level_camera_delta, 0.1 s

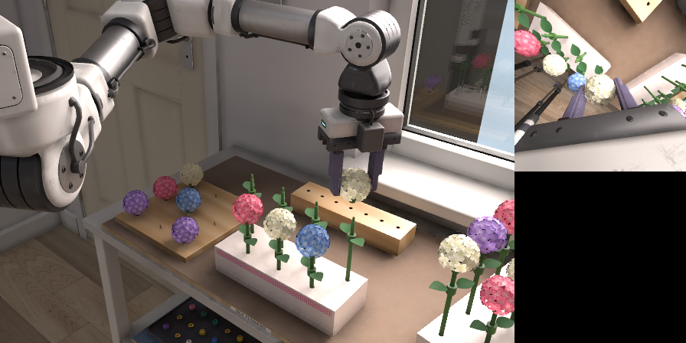R 147 414 711, -1 100 1, 97 0 24, 49. Base. Camera 1408, 0 48 88, 100 0 0

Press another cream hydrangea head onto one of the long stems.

R502514489500500500495
